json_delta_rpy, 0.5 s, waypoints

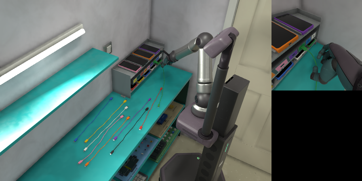R 564 -233 956, 42 17 -89, 40 -92 1, 13, tips 17 27 107, 18 67 108, 6 43 74, -10 40 66, -22 39 60. Base. Camera -466 1211 2165, 52 -57 -64, -73 -68 1

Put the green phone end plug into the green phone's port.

{"arm": {"position": {"x": -93.7, "y": 85.7, "z": -13.9}, "rotation": {"roll": 0.7, "pitch": -0.5, "yaw": 35.6}, "thumb": {"thumb_x": 0.1, "thumb_y": 0.4, "thumb_z": -0.2}, "index": {"index_x": 0.0, "index_y": -0.1, "index_z": 0.0}, "middle": {"middle_x": -0.1, "middle_y": 0.2, "middle_z": -0.7}, "ring": {"ring_x": 0.0, "ring_y": 0.0, "ring_z": 0.1}, "little": {"little_x": 0.7, "little_y": 0.0, "little_z": -0.2}}}
